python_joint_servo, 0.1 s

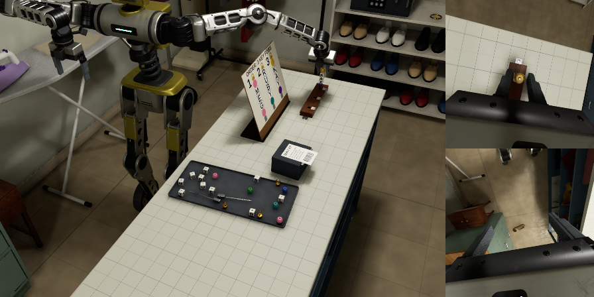R joints 118 29 -95 110 -64 90 -100, 357 -69 332, 0 0 -100, 0 100 0, 110. L joints 84 136 -135 38 -77 59 83, -355 692 125, -47 2 -88, 4 100 0, 30. Torso joints 472. Base. Camera 1378 1019 1113, -69 -34 -64, -41 91 -4
right.servo_j([2.054, 0.508, -1.650, 1.922, -1.121, 1.577, -1.743])
right.gripper.move(0.110)
left.servo_j([1.469, 2.372, -2.350, 0.662, -1.337, 1.029, 1.447])
left.gripper.move(0.030)
torso.move(0.472)
base.move(0.000, 0.000, 0.000)

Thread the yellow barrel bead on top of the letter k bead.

left.gripper.move(0.032)
